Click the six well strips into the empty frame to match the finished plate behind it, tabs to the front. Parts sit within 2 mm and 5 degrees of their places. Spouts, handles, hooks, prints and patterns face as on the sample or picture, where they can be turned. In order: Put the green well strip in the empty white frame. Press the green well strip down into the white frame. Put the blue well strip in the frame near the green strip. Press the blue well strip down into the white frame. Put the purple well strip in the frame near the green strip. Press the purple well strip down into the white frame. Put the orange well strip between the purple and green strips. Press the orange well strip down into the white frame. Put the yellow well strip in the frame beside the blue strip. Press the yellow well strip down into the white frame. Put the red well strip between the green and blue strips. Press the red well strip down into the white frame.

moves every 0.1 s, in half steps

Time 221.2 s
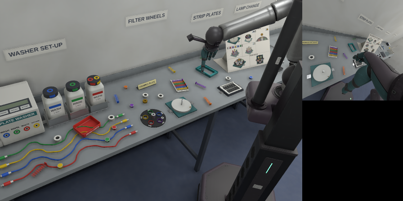C540 R577669527500600500523500597096t515488623i521606624m504606625r487607622l472604602e652576496

R502498500
Rt507504501i500503499m500501500
Rt537527501i501509496m500509499r500504499
Rt557557487i503525486m500522495r499513495l497504497
Rt549581466i505530479m500538483r497528485l494509493
Rt509586453i504527478m500534480r496530480l490516486
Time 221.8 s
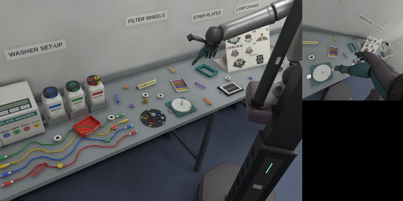C540 R577669527500600500523500597072t575542611i524628612m504631619r486622616l469607601e652576496

Rt485559465i503515485m501521484l491516485
Rt479529484i501505495m501508492r498509492l495507493
Rt488509497i501503497m500501499l498502497
Rt496496507i501494505m500470519r500488510l499498501
Rt491489513i502482514m500415516r503439521l502475513
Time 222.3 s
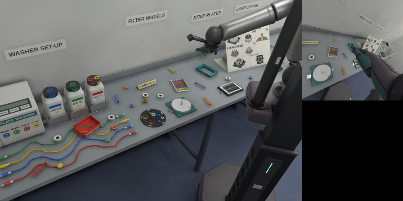C540 R577669527500600500523500597029t559601577i527640602m504650605r483642600l462617592e652576496

Rt484483515i502475517m501395473r506402492l511434504
Rt476483512i502482511m501427444r506416449l516424470
Rt482489506i501489505r503460440l511452450
Rt491493502i500494503
Rt498498500m500500493l502501485
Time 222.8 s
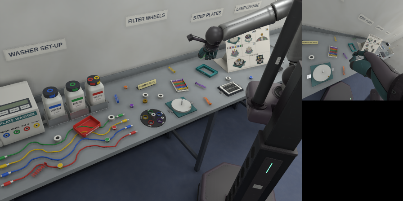C540 R577669527500600500523500597000t533580595i529612620m505539570r490537561l478537559e652576496

Rt500498500m500501494l501501495
R502504500t500499499i500499500
R502514500e498514500
R502528500e498530500
R502544500e498546500
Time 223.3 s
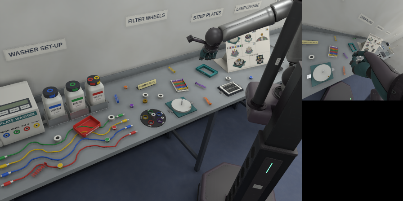C540 R577671527500600500523500597000t533578594i529610621m505540564r490537559l478537554e651578496

R502558500e496554500
R502564500e494556500
R504562500e496556500
R504556500e498554502
R504552500e498554502
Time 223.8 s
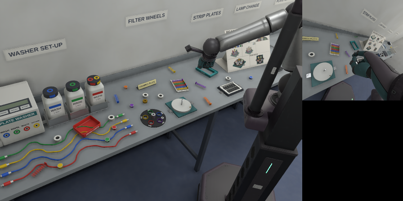C540 R577684527500600500523500597000t533578594i529610621m505540564r490537559l478537554e651589496

R502550500e498554500
R502552500e498554500
R502550500e498554500
R502550500e500554500
R502552500e500554500
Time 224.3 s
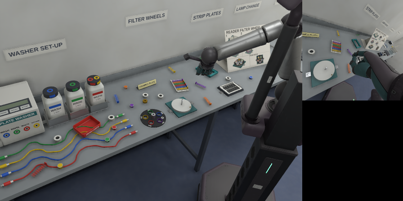C540 R577695527500600500523500597000t533578594i529610621m505540564r490537559l478537554e651601496

R502550500e500554500
R502544500e502552500
R502530500e504542500
hold
hold
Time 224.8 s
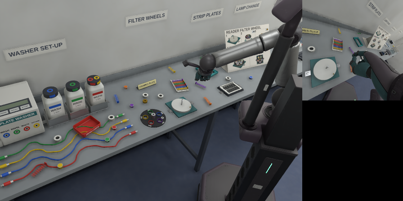C540 R577703527500600500523500597000t533578594i529610621m505540564r490537559l478537554e652610496

hold
hold
R507504516
R514508537
R524512571498500500500
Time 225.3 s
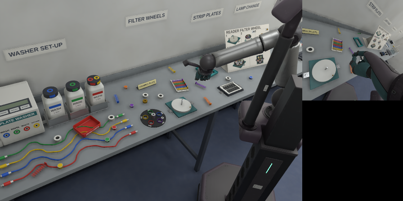C540 R578704530500600500523500597000t533578594i529610621m505540564r490537559l478537554e652610497

R531516600496500502500
R539520626496500502500
R544524640496500502500
R546524648496500502500
R546526650496500502500
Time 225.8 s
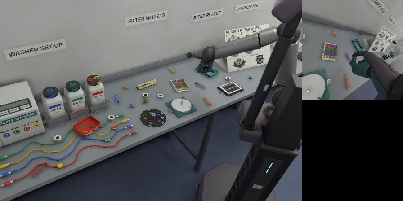C540 R585709557499600496523504597000t533578594i529610621m505540564r490537559l478537554e653610502

R546524650496500502500
R546526650
R546524650496500502500
R546526652
R546524650496500500500
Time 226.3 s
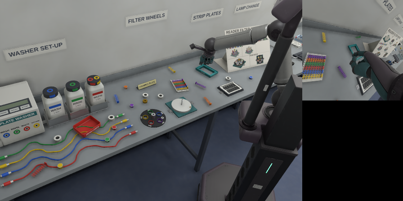C540 R595714589498600493523507597000t533578594i529610621m505540564r490537559l478537554e650614513

R546524650
R546524650498500502500
R546526650498500502500
R546526650496500502500
R546526648496500502500
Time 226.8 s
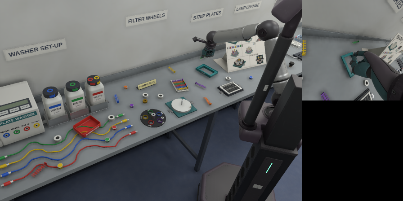C540 R604720621498599490523511597000t533578594i529610621m505540564r490537559l478537554e647623532

R546526648
R546528648498500502500
R544532646498500502500
R542536644496500502500
R539542630
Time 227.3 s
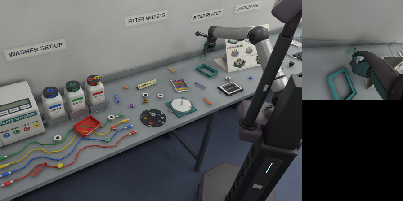C540 R613727652497599486523514596000t533578594i529610621m505540564r490537559l478537554e649640554

R534548612
R524544581
R517536553
R509522526
R505510510
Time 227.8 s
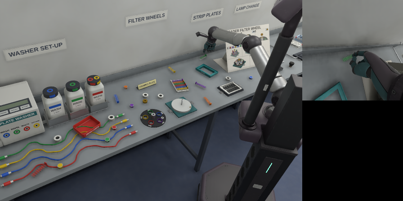C540 R617735667497599486523514596000t533578594i529610621m505540564r490537559l478537554e650659566

hold
hold
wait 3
R502496496
hold
hold
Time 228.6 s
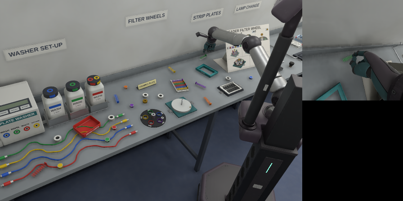C540 R617735667497599486523514596000t533578594i529610621m505540564r490537559l478537554e650659567

R502496496
hold
hold
hold
R502512500
R502526502
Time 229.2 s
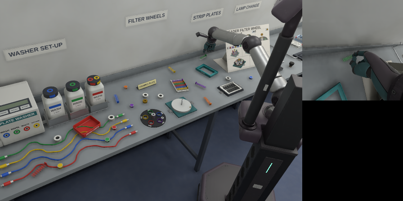C540 R617736667497599487522514596000t533578594i529610621m505540564r490537559l478537554e650659567

R504542504
R504546504
R504538502
R502526500
R502516498
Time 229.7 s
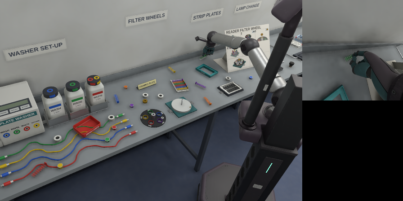C540 R617744668497599486523514596000t533578594i529610621m505540564r490537559l478537554e649664568

R502512498
hold
hold
hold
R502500496
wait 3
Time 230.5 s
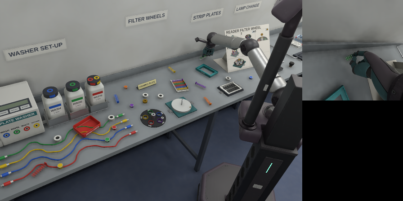C540 R617745668497599487523514596000t533578594i529610621m505540564r490537559l478537554e649665569

R498500492
R493500480
R488500471
R486500463
R486500461
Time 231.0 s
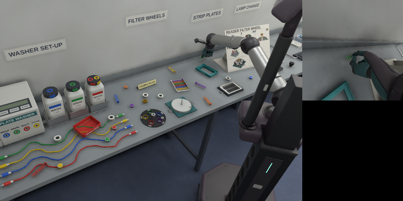C540 R616745664497599487523513596000t533578594i529612621m505540564r490537559l478537554e648661567

R484500459i499497501
R484500459
R484500461i500497502
R486500463i500497502
R486502463i500496502
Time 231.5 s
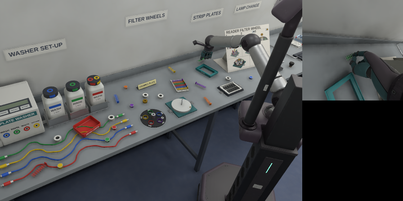C540 R612745657497599487523513597000t533578594i529611621m505540564r490537559l478537554e646654562

R488502469i500498501
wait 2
Ri501498500
hold
Ri501497501
R502496498500500500500i500494502
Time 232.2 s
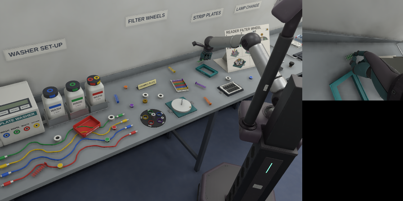C540 R610746653497599487523513597000t533578594i529612620m505540564r490537559l478537554e644652560

R502484498498500500500
R502470498498496500500
R502460506500484500500
R503458512504468500500i500502499
R503466520506450500500i500503499
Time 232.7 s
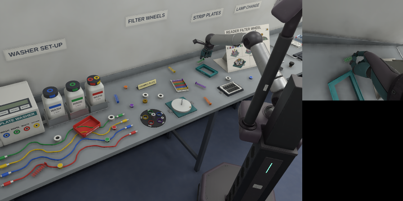C540 R610741654498599487515513598000t533578594i529607622m505540564r490537559l478537554e647649560

R503474524508438500500i500503499
R503480526510432501500
R503482528510430503500
R505482528510430503500
R505482528510430505500
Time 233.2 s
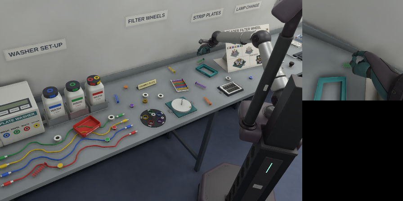C540 R611737660502600493468507595000t533578594i529610621m505540564r490537559l478537554e661650565

R505482526510434505500
R505484524508440506500
R505486518506452506500
R505490512504466504500
R504494506502480502500
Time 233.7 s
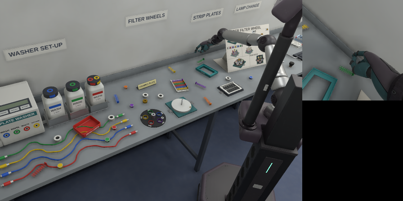C540 R611734665500600499434501575000t533578594i529610621m505540564r490537559l478537554e674659572

hold
hold
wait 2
Rt500498502i499500500
Rt499485516i496499501m500500502r500501500
Rt494456531i491498502m501501505r500501501l500500501
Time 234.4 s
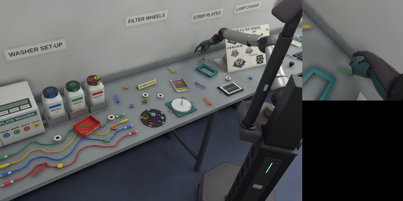C540 R612734665500600499431501572000t533574599i527610622m505540564r490537559l478537554e675661572

Rt487430528i489497502m501502507r500502505
Rt486430512i492496501m501501506r500501504l501501504
Rt488452499i495497501m500502505
Rt493476495m500502504r500500502
hold
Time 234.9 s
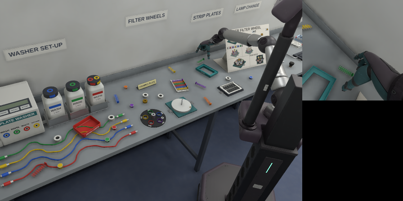C540 R612734665500600499431501572068t516491624i515606624m506543573r490539563l479538558e674661572

Rl500500501
Rt500514501i500489502r500501502l500501501
Rt500517499i500489502
R500500500t500516495i500487500
R500504500t500512487i500489492
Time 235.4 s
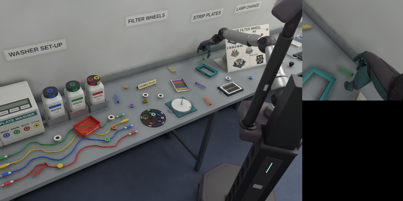C540 R612734666500600499431501572048t515505622i515593626m506544575r490540566l479539559e674661572

R500506500t501510485i500489487
R500508500t501511489i501489484
R500508502502498502500t501513494i501490489
R500510502i501490495
R500510504t501504499
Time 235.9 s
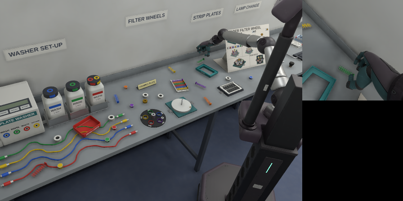C540 R611735666500600500430500572022t516522607i516575608m506544575r490540566l479539559e674663573

R500512504t500499500i500495500
R498512504i501496500
R500512502t500501500
R500512502t500503500i500498500
R500512502t500501500
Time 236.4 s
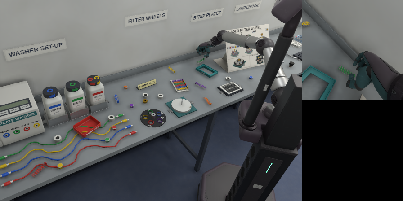C540 R611739667500600500430500572015t517525607i518567608m506544575r490540566l479539559e673665574

R500512504t501505498i501494498m500500498r500501498l500500499
R500510502t500501499i500498499m500500499r500501500l501500500
R500508502t501505498i501495498m500500498r500500498l500500499
R500506500t500500501i499503501m500500501r500500501l500500501
R500506500t500499501
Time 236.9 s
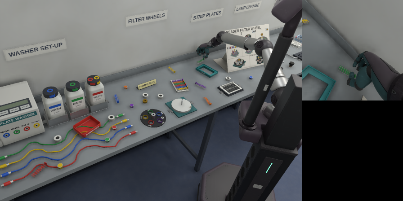C540 R611741668500600500430500572009t517529605i518563606m507544573r490540565l479539559e673668575

R500504500
hold
hold
hold
R502512496
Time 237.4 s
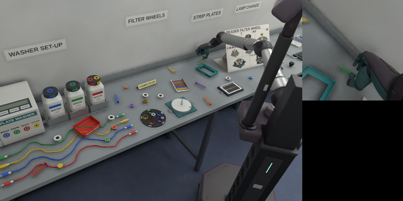C540 R610742669500600500430500572013t517527606i517566607m506544574r490540566l479539560e672669575

R502524496
R502538496
R502538498
R502536498
R500528498
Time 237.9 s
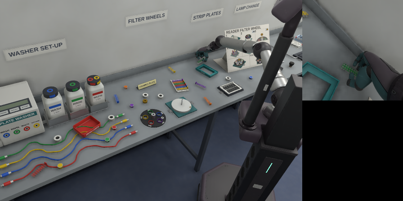C540 R610750669500600500430500572013t517527606i517566607m506544574r490540566l479539560e672672576

hold
hold
R502500498
hold
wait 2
Rt500505500i500495500
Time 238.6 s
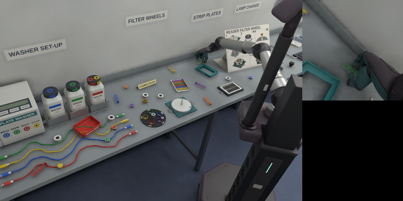C540 R610751669500600500430500572012t517528606i517566607m506544574r490540566l479539560e672673576

hold
hold
Ri500495500
Rt500501500
Ri500498500
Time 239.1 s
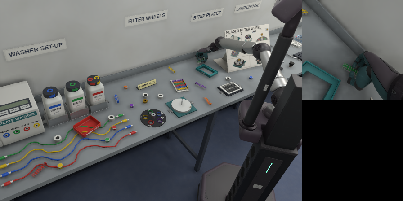C540 R610751669500600500430500572005t517532607i518560608m507544574r490540566l479539560e672673576

Ri500499499l500500499
Rt501503498i501497498m500500497r500500497l500500498
Rt501505497i501495497l501500497
Rm500500497r500500497
R502488496t500506497i501493497m500500497r500500497l501501498
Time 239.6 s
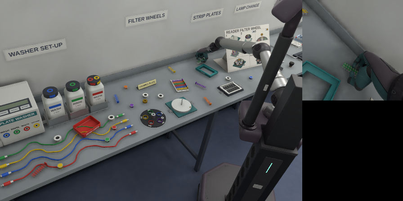C540 R610751669500600500430500572005t518532606i518560608m507544571r490540563l479539557e672673576

R502472496m500500497l500500498
R504444494m500500497r500500497l500500498
R505414488500506500500m500500497r500500497l500500498
R514400471500518500500
R527408442500534500500m500500497r500501497l500501498
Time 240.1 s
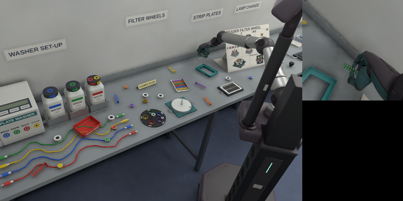C540 R611738666500600500434500575005t518532607i518560608m507544566r491540559l479540554e673664574

R540430418500548500500
R549454403500558500500
R553474397500562500500m500501498r499501499l500501498
R555486397500564500500
R554492395500566500500e414410392
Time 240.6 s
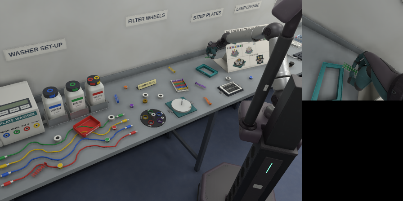C540 R621730646500600501470499596005t518532607i518560608m507545563r490542556l478542551e667634555

R554494395500566500500r500501499e406430393
R554496395500566500500
R554498395500566498500
R553498397500566498500
R553498397498566498500
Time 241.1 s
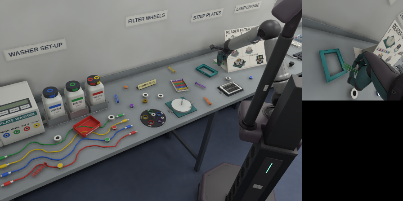C540 R631730627499600501513499599005t518532607i518560608m507545563r490543556l478542551e648622532

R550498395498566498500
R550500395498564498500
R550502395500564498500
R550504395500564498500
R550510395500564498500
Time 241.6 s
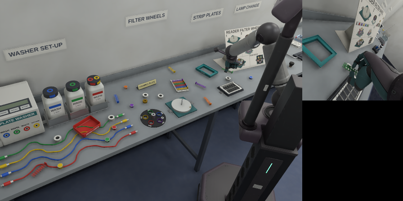C540 R643730604499600501561500579005t518532607i518560608m507545563r490543556l478542551e639619515

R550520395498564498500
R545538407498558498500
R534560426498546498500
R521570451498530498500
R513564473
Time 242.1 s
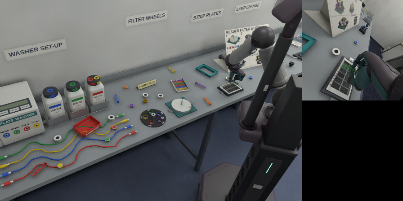C540 R650740588500600501584500554001t518535605i519557606m507545563r490543556l478542551e632622510

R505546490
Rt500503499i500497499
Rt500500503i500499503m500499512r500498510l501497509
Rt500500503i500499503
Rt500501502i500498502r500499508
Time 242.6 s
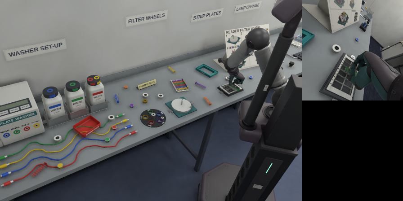C540 R651744587500600500585500553000t518538606i519553608m507543573r490540565l479539559e628625513

Rt500498500i500503500r500500502
Rt500489502i498514500r500500501
hold
hold
Rt500497499
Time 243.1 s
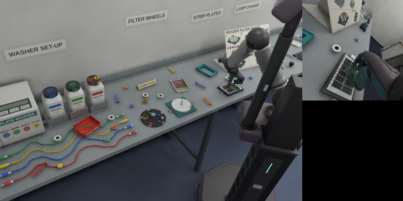C540 R651744587500600500585500553011t518528608i517566608m507544575r490540566l479539560e628625513

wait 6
R502500500
hold
hold
hold
R506502492496500498500
R509506485490500495500
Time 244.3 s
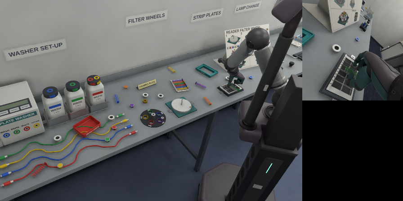C540 R651745587501600499585500553013t518527607i517566608m507544575r490540566l479539560e628625513

R515510481485500491500
R515512479483500491500
R511516485488500493500
R507518490
hold
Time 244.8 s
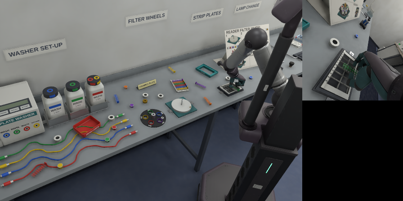C540 R653748584506599490585500553013t518527607i517566608m507544575r490540566l479539560e628627516

hold
hold
R502500498
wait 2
Rt500505500i501495500
hold
Ri501495500
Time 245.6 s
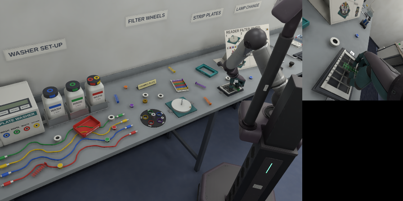C540 R654748583506599490585500553009t518530607i518564608m507544575r490540566l479539560e627627517

Rt500502500i501495500
Ri500495500
Rt500498499i500499499
Rt500501498i500497498m500500498r500500499l500501499
Rt500503498m500500497r500500497l500500498
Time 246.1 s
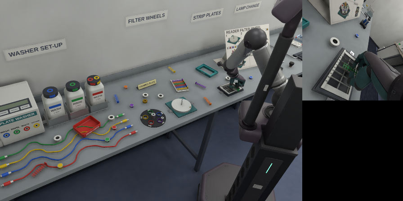C540 R654748583506599490585500553006t518531607i518559608m507544575r490540566l479539560e627627517

Rt500505498i500496498m500500497l500500497
Rt500505498i501495498m500500497r500500497l501500497
R502492500i501493497m500500497r500500497
R500482500502500500500t500506497m500500497r500500497l501501498
R498476506506500504500m500500497r500500497l500500498
